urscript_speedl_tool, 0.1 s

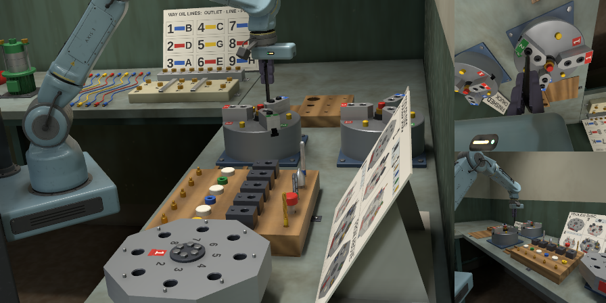R 61 404 1602, 0 100 -1, -93 0 38, 7. Base. Camera 622, -3 35 94, 100 9 0

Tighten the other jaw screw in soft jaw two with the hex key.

speedl(in_tool([0.011, 0.009, -0.001, 0.01, 0.00, -1.99]), a=5)
rq_move(255)
set_base([0.000, 0.000, 0.00])
